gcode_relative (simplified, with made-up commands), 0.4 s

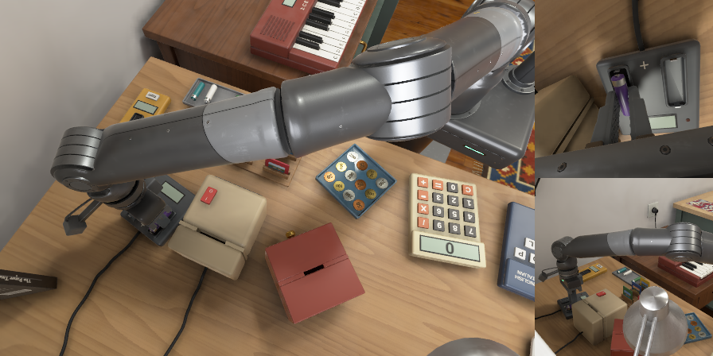R 673 -391 43, 1 15 -99, -8 -99 -15, 14. Camera 703 -129 633, -34 -19 -92, -51 86 1

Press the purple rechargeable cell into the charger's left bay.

G91 G1 X0.6 Y-0.2 Z-10.1 A0.0 B0.0 C0.0 S0.0
